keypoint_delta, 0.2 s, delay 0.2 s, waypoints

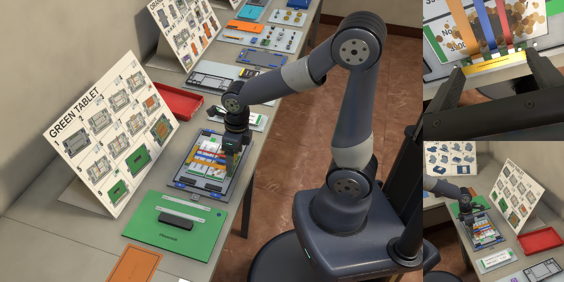R 68 844 839, 0 100 0, 35 0 94, 81. Camera 1673, 0 68 73, 100 0 0

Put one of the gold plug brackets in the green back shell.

R499495495504501509496500492
